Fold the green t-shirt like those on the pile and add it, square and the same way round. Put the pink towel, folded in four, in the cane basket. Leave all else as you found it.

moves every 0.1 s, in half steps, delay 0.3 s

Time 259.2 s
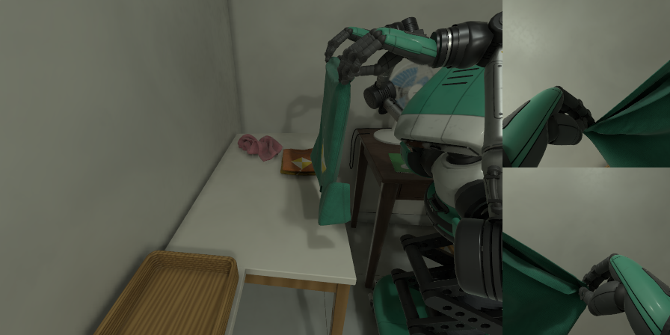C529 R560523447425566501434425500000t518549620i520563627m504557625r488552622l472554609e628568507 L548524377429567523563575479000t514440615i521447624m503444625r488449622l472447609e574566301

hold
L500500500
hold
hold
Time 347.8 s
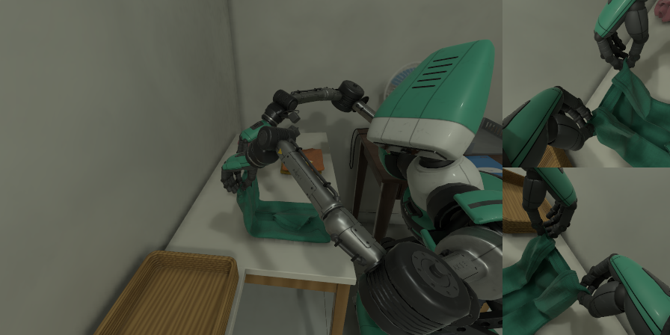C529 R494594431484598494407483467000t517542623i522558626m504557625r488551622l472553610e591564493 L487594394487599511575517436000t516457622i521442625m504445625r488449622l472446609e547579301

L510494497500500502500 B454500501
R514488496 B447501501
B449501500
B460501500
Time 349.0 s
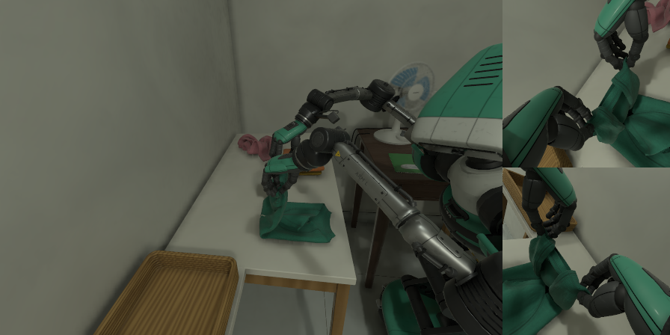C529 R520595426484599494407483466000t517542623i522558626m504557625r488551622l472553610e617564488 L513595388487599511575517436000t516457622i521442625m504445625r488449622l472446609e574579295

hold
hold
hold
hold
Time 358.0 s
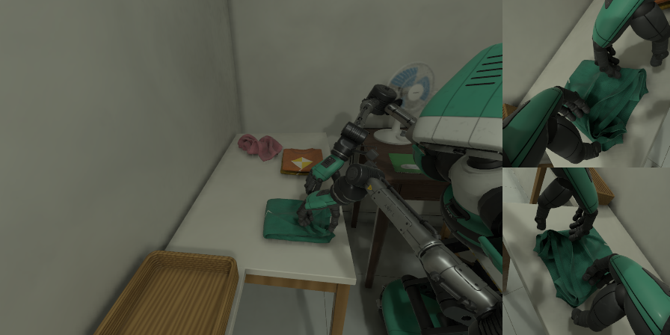C529 R552625418500600500406500466050t515515624i521579625m504580626r487580622l473582609e624571497 L540625386500600500576500435050t515486625i521421625m504420625r487420622l472418609e577586287

R504512500 L514516496502500502500
R504510500498500504500 L525510493504500504500
R504510500498500504500 L529508491505500505500
R506512499 L529508491505500505500
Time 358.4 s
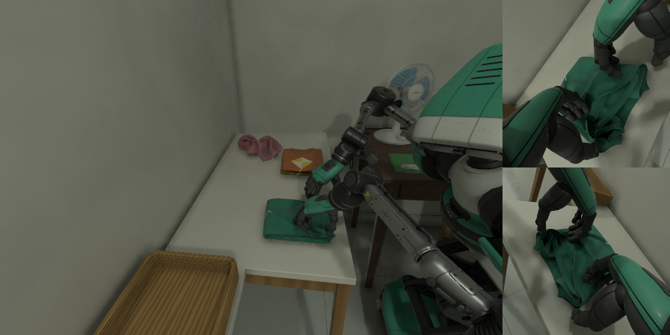C529 R552629418496600498406496466050t515515624i521579625m504580626r487580622l473582609e624573498 L540629386500600500576500435050t515486625i521421625m504420625r487420622l472418609e577588287

R506514499500500502500e502500502 L521512493505500505500
R504516500498500502500e502500500 L514514496
R504514498498500504500 L508516499502500502500e505500493
R502516500 L506516499502500502500
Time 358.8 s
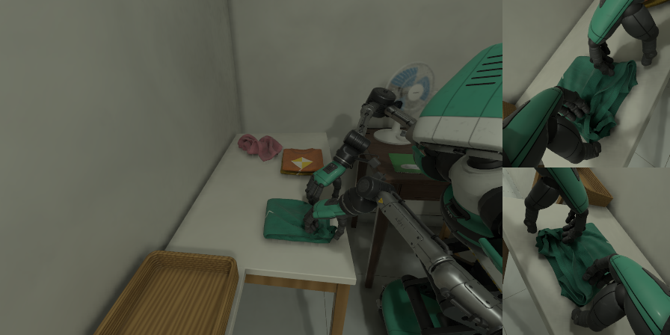C529 R553631418494600498406493466050t515515624i521579625m504580626r487580622l473582609e625574499 L545631384496600503576505435050t515486625i521421625m504420625r487420622l472418609e580590283

R502512500 L504512500502500504500
R502512500 L504512500m501501500
Rm500499500 L502510500
Lm501502501
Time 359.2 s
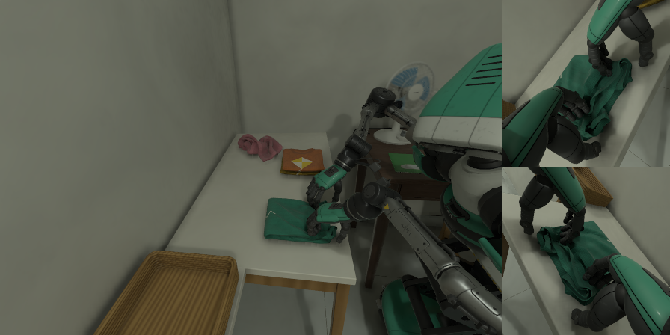C529 R553634418492600497406491467050t515515624i521579625m504580625r487580622l473582609e625574499 L546634384494600505576508436051t515486625i521420625m503420625r487420622l472418609e581591281

Lt501500500i500501500
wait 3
Lm501502501
Lt501499500
Rt501502500i501498500m500498500r500498500l500497500 Lt501497500i500503501m500503501r500502500l500502500
R500508500500500500500t500503500i500499500m500499500r500495500l500495500 L500510500502500500500i500501500m500501500r500505500l500505500
R498508498498500504500t501509499i500496500m500498500r500495500l500495500 L498510502504500502500t500491499i500504500m500503500r500506500l500506500
R496508498t501515498i500493499m500496500r500496500 L498510502t501485497i500508498m500505499r500505500l500505500
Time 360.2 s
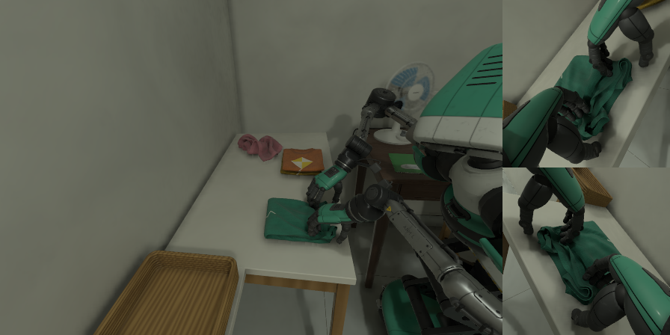C529 R553634418491600497406490467050t515515624i521579625m504580625r487580622l473582609e625575499 L546634384492599506576510436051t515486625i521420625m504420625r487420622l472418609e581591281

R494508499t501518497i500491499l500498500 L495510505t501482497i500509499
R492506499500500500500t501517497i500490499m500494500r500497500l500497500 L493508505t501483496i500510498m500507499r500503500l500503500
R494506499i500491499m500494500r500495500l500495500 L495506505t501487497i500509499m500507500r500504500l500504500
R494506499t501510498i500490499m500493500r500494500l500495500 L496508504t501490498i500509499m500507500r500505500l500505500
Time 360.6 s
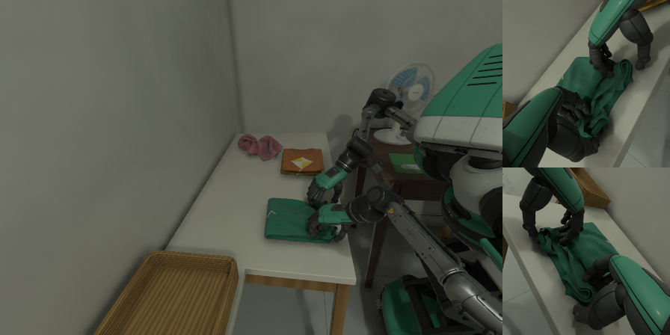C529 R553634418488599496407488467037t515524623i521576625m504577625r487575622l473577609e625575499 L546634385490599508576513436036t516475623i521426625m504423624r487426622l472424609e582592280

R494506499t501508498i500491498m500494499r500494500l500495500 L496508504i500507499m500507500r500504500l500504500
R496506498t501507498i500491498m500494499r500495500l500495500 L496508504t500495499i500507499m500507500r500505500l500505500
R496506498t500506499i500493499m500495500r500496500l500495500 L496508502t500495499i500506499m501507500r500504500l500504500
R494506499t500504499m500496500r500497500l500496500 L496508502t500495499i500506499r500504500l500504500
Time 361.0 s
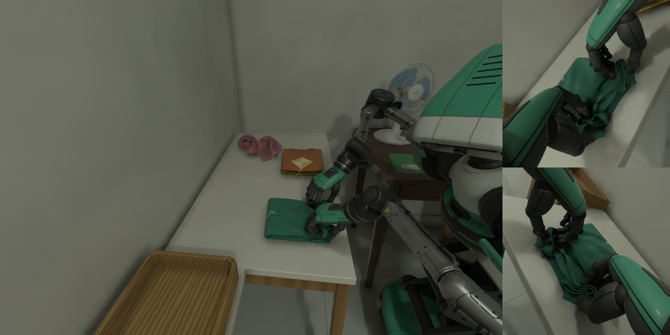C529 R551634417487599496407487467014t516539620i521566624m504570624r487569622l473572609e624575499 L545634386490599509576513436013t517460620i521435624m504429624r487431622l472429609e581592281

R494506499t500504499i499495499m500496500r500497500l500497500 L496508504t500495499m500506500r500503500l500503500
R494506499t500505499i499494499m500496500r500496500l500497500 L496508504t500495499i499506499m500506500r500503500l500504500
R494506499l500497500 L495508505t500494498r500503500
R494506499t500506498m500497500l500497500 L495508505i499506499m500505500r500503500l501503500
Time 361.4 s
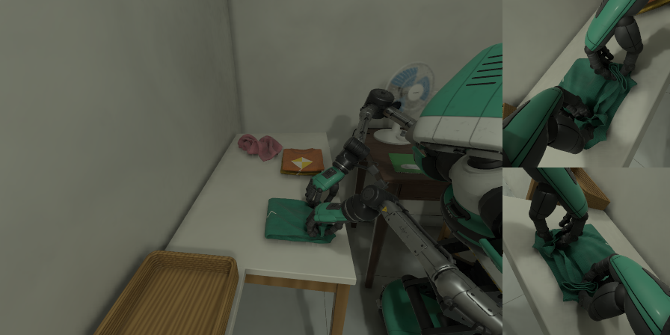C529 R550634417488599496407487467004t517544620i521560623m504565623r487564622l472566609e623575498 L544634386490599508576513436005t517457620i521439623m504434624r487436622l472434609e580592282

R494506499t500507497i500494498m500497500r500498500l500497500 L495508505t501492497i500507498m500505499r500503500l501503500
R492506499m500497500r500498500 L495510505
R492508497i500493498 L495510505t501491497i500507498l500502500
Rt500508497r500499500 Lm500503500r500501500
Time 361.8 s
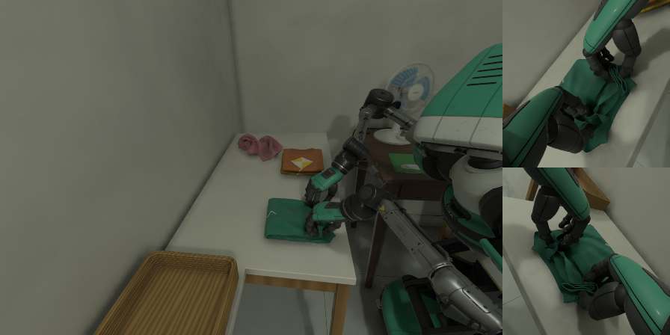C529 R549634416488599496407487467002t517544620i520559624m504562623r487561622l472563609e623575498 L543634387490599508576513436003t516457620i520440624m504438624r487440621l472438609e580592283

Rm500498500l500499500 L496508502
Rr500499500 Lt501490496i500508497m501504500r500501500l500501500
Rt500509497i500493498
Rl500499500 Li500509497l500501500
Rm500498500
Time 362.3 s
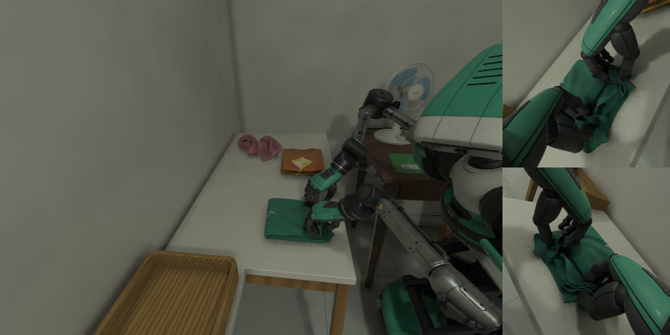C529 R548634416488599496407487467001t517543620i520559624m504560623r487558622l472561609e622575497 L543634388490599508576513436002t517457621i521441624m504440623r487442621l473440609e579592284

R496508502t500510497i500492498r500499500 L496510502r500501500
R495508505t500510496m501497500l500499500 L495510505t500489496m500504499 B498501500
R491508507 L493510507 B497502500
R489508509500500498500i500491497r500499500l500499500 L491510509l500501500 B495503500
R487508510t500511496m500497499 L489510509 B494504500
R485508514 L485510512 B493504500
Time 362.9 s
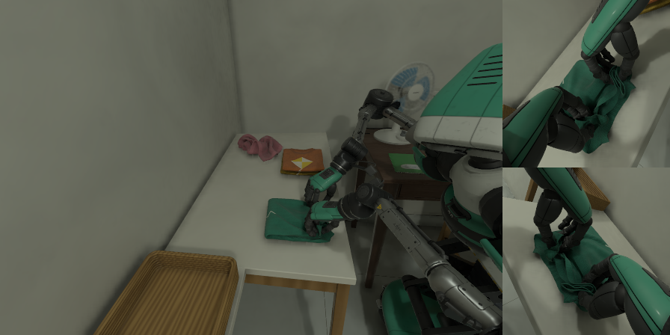C529 R548634416488599496407487467001t517543621i521559624m504559624r487557622l472559609e622575497 L542634388490599508576513436002t517458621i521441624m504441623r487444621l472441609e579592284

R485508514 L485510514 B492505500
R482508516m500497499r500499500l500499500 L482510518 B491505501
R480508518 L480510518 B490506501
R478508521 L480510520 B489507501
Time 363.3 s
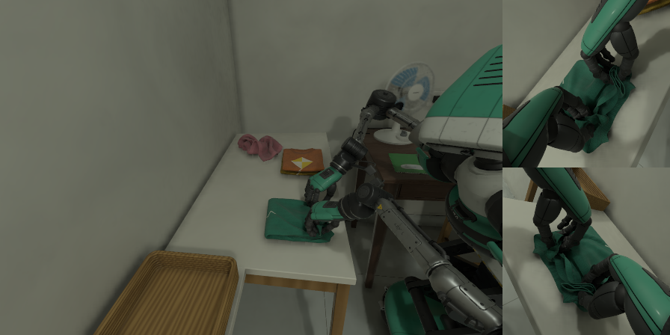C529 R548634416488599496407487467001t517543621i521559625m504559624r487556622l472558609e624576496 L542634388490599508576513436002t517457621i521440625m504441623r487444621l472442609e579592284

R478508523 L478510523 B488508500
R476508523e500498498 L476510523 B487508500
R474508523 L474510523e486496522 B487508500
R473508525 L475510525 B486508501
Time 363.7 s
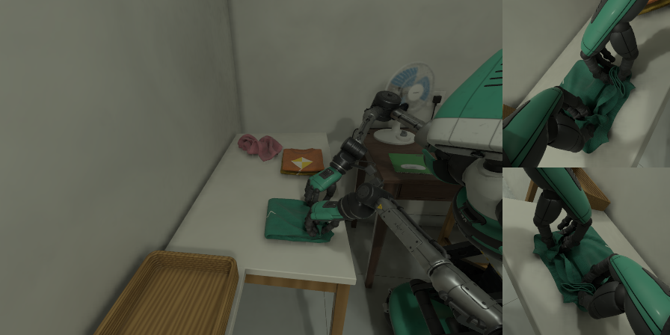C529 R548634416488599496407487466001t517543621i521559625m504559624r487556622l472557609e628577493 L542634388490599508576513436002t517457621i521440625m504441623r487444621l472442609e580592284

R473508527 L473510527 B486509501
R471508528 L471510528 B485509500
R471508528m500496499 L471510528500502500500 B485510500
R471508528i499490497 L471510528 B484509500
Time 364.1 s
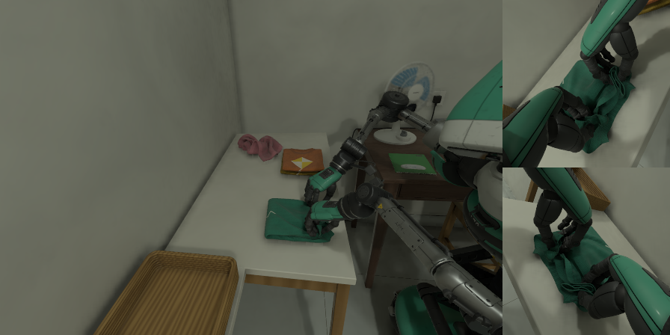C529 R548634416488599496407487466001t517543621i521559625m504559624r487556622l472557609e632576489 L542634388490599508576513436002t517457621i521440625m504441623r487444621l472442609e582591285

R471508530 L471510530 B485509501
R471508528500502498500t500512495 L471510530500500498500 B485509501
R471510530r500499500 L473510529 B485510501
R471510528l500499500 L473510527 B485510500
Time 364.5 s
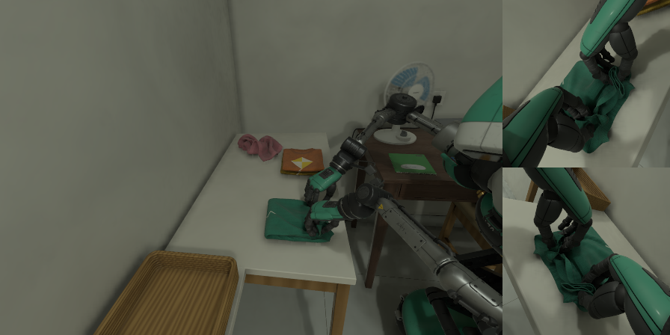C529 R548634416488599496407487466001t517543621i521559625m504559624r487556622l472557609e637578484 L542634388490599508575513436002t517457621i521440625m504441623r487444621l472442609e585591285

R473508527 L473510527e490498531 B485509500
R473510527 L473510527i499510497 B486508501
R475510527500500500500 L475510525 B486508501
R475510525 L477510525 B487508500
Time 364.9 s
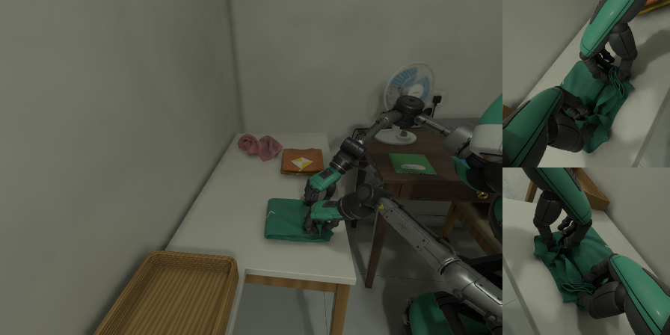C529 R548634416488599496407488467001t517543622i521559625m504558624r487555622l472557609e641579479 L542634388490599508575513436002t517457621i521440625m504441624r487444621l472442609e588591286

R476508523 L476510523 B488508500
R478510521e493498495 L478510521t500488496r500501500 B489507500
R478510521 L480510520 B490506501
R480508518 L482510518t500488495l500501500 B490506500
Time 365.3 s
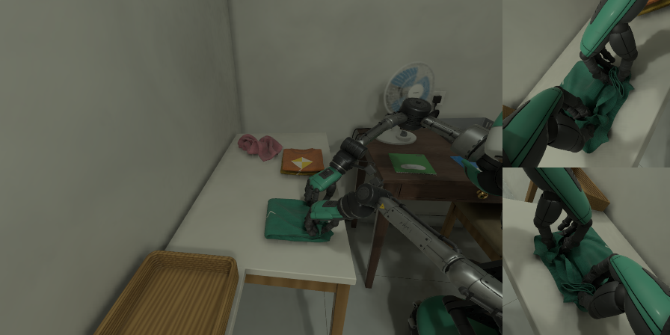C529 R548634416488599496407487466001t517543622i521559625m504558624r487555622l472556609e645580475 L542634388490599508576513436002t517457621i521441625m504441624r487444621l472442609e591591287

R484510518 L484512518i499511496m500504499 B491505500
R486510516 L485512514t500488495m500505499 B493505500
R487510514 L489510513 B494504501
R489510511500502498500i500489496 L489512511 B495503500
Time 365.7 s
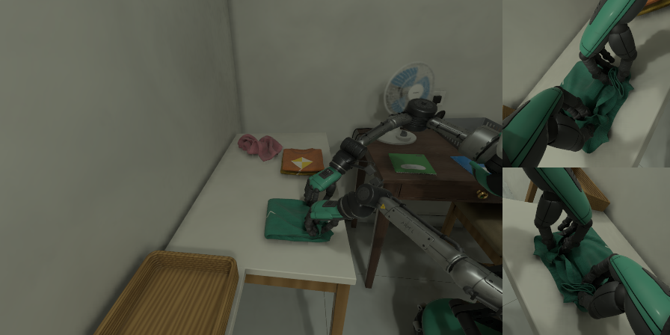C529 R548634416488599496407487466001t517543622i521559625m504558624r487555622l472556609e647580470 L542634388490599508576513436001t517457622i521440625m504441624r487445621l472443609e593591288

R493508507t500513495 L491512507 B496502500
R495510507 Lr500501500
Rm500496499
hold
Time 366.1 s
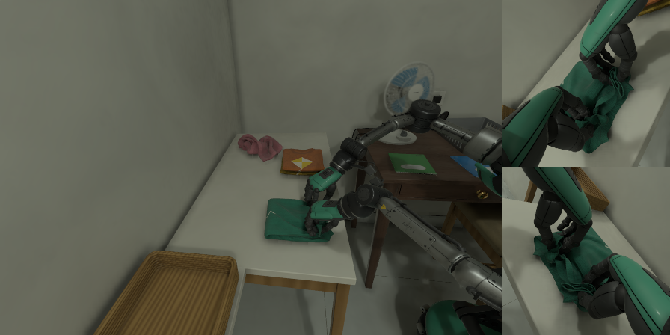C529 R548634416488599496407487467001t517543622i521559625m504559624r487555622l472556609e649581468 L542634388490599508576513436001t516457622i521440625m504441624r487445621l472443609e595592289

hold
R498502502500500500500 L498502500500500500500
hold
R504504500 L504504500t501487495
R512504499m501495498r500499500 L512504499l500501500
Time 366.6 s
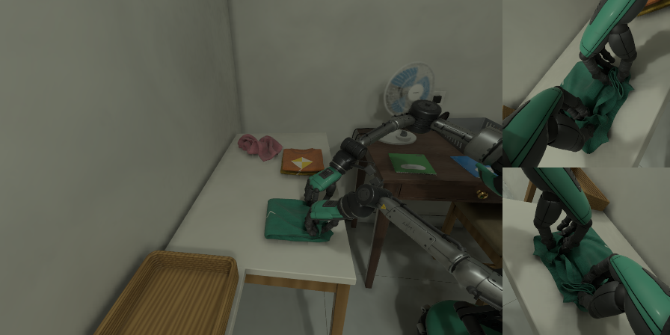C529 R548634416488599496407487467001t517543622i521559625m504558624r487555622l472556609e649581468 L542634388490599508576513436001t516457622i521440625m504442624r487446621l472443609e596592289

R522504497 L522504495
R528504499 L527506493
R532504496500500498500 L529506491i500512496
R534506496 L529506491
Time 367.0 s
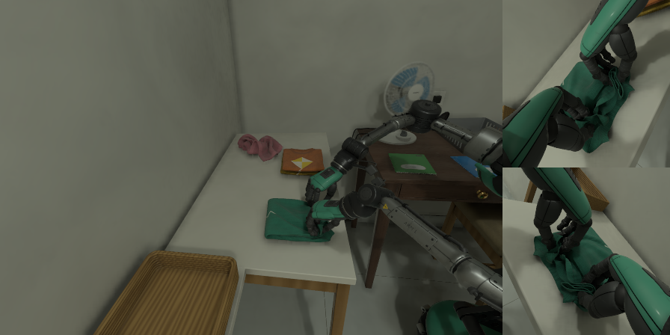C529 R549634416487599496407487467001t517543622i521559625m504559625r487554622l472556609e650581468 L543634388489599509576514436001t517457622i521440625m504441624r487446621l472444609e596592288

R534506496 L531506492498500496500
R534504498 L531506492
R534506496 L533506492e504494485
R534506496 L533506492e504494485
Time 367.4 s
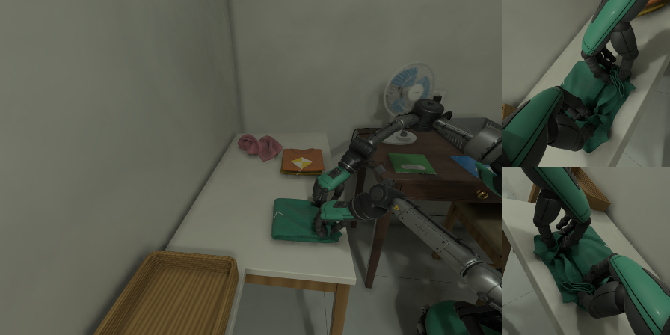C529 R555634415487599496407487467001t517543622i521559625m504559624r487554622l472556609e654581471 L549634387489599509575514436001t517457622i521440625m504441625r487446621l472444609e596591285

R534506496 L533506490e504496485
R534506496 L531506490e503498490
R530506497 L527506491
R526506499 L523506493
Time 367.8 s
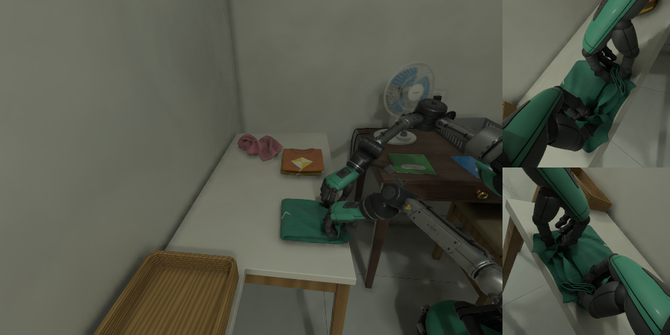C529 R561634415487599496407486467001t517543622i521559625m504559624r487554622l472556609e659582473 L555634385490599508576513436001t517457622i521440625m504441625r487446621l472444609e597590282

R522506499 L519506494
R516506498 L514506496
hold
L502506500
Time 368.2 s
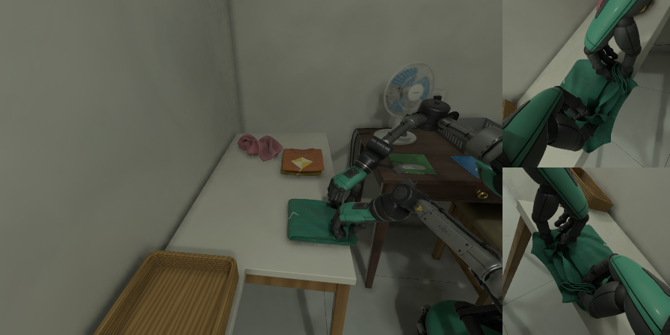C529 R567634414487599496407486467001t517543622i521559625m504559624r487554622l472556609e663583475 L561634384490599508576513436001t517457622i521440625m504441625r487446621l472444609e598590280

hold
hold
R502506502
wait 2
R500494502502500496500e495488495 L500494500498500496500
R498486502501500494500m500496499r500501500 L500486500i499511496
R498486500t499501499i499498499m500503500r500508501l499507502 L500486500498500496500t499498499i499502499m500497500r500492502l499492502
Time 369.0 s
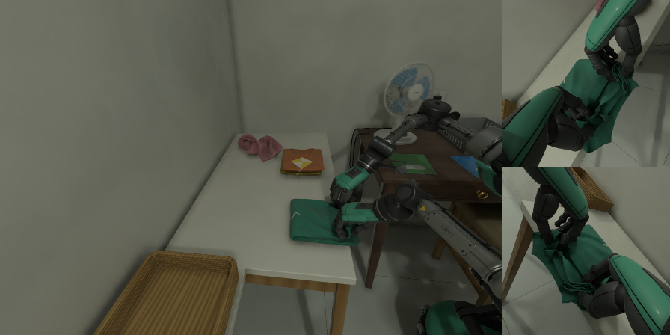C529 R568634414487599496407487467001t517543622i521559625m504559624r487554622l472556609e664583476 L562634384490599508576513436001t517457622i521441625m504441625r487446621l472444609e598590279

Rt498480503i500515501m499516501r500520502l497520503 Lt498520503i500485501m500484502r500482502l498480503
Rt498465503i500524501m500522501r500530500l500528501 Lt498535503i500477501m500478501r500472501l501473501
Rt498464502i500526500m500524500r500523499l501521499 Lt499535502i500475500m500476500l501480499
Rt499478500i500517499m500516500l502513498 Li500483499m500484499l501486497
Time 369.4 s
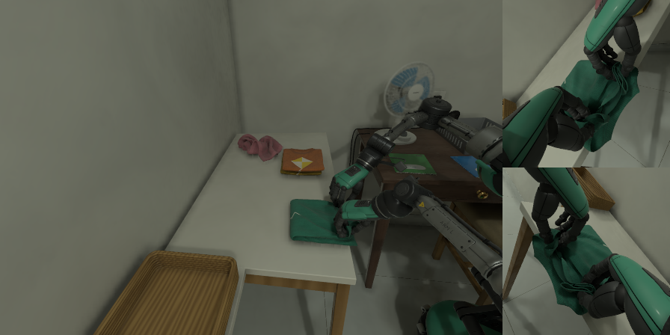C529 R568632414490599496406489467002t517543622i521560625m504560625r487558622l471560610e664582475 L562632384492599507576510436003t516458622i521440625m504439625r487442622l472440611e598589280

Rr500507499l502508498 Li500492499r500491499l501492498
Lt500502500r500494499l500494498
Ll500494498
hold
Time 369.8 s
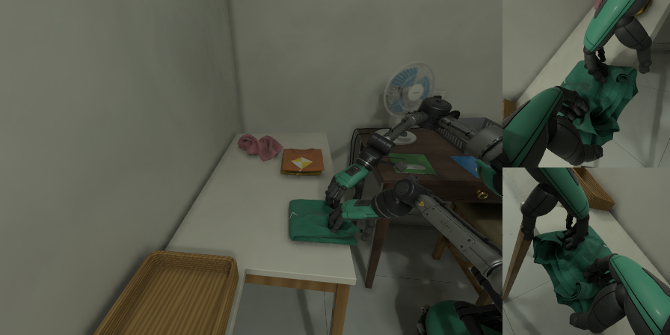C529 R568632414490599496406489467064t515507625i521586625m504586625r487584622l471586610e664581475 L562632384492599507576510436064t515493625i521414626m504414625r487417623l472417611e598589280

hold
hold
Ll499497499
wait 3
R502502504496504502500 L502500498504496502500
R505504505493508507500t500499500m500501500r500501500 L503502494511492505500t500501500i500499500
R509506507487512514500 L505504491519486508500
R511506507482516518500 L505506489523482509500m500499500r500499500l499496499
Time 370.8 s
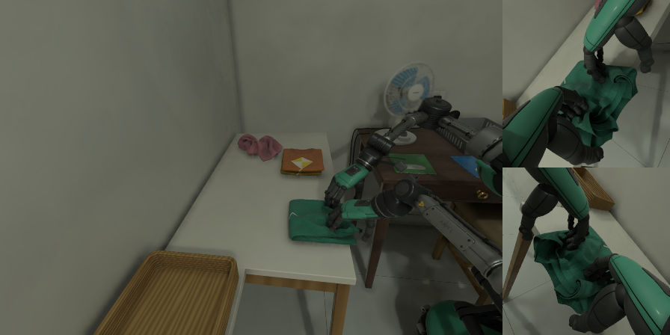C529 R568632414490599496406489467067t515506624i521588625m504587626r487588622l473590609e664581475 L562632384492599507576510436066t515494625i521413625m504412625r487412622l473413610e598589280

R509508507480518520500 L507508489526482513500
R509510507480520522500 L507508489526482515500
R509510505485520526500 L505510491524482517500
R508510503487518528500 L505510495522482520500e503528488
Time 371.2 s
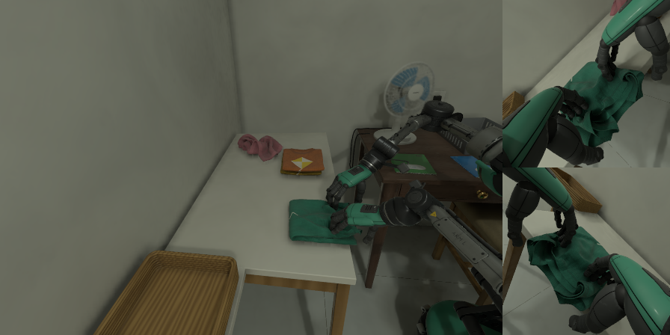C529 R569633415479597488405477478068t515505624i521588625m504588626r487588622l473590609e669585478 L562632382485597518581523446067t515494625i521412625m504412625r487411622l473411609e599591275

R506512503489516527500 L504512498523482522500e500530496
R504512504489516529500 L504512498521482524500e498534500
R502514502490518531500 L504514498521484524500e499540506
R502512500490516531500 L504510500519484526500
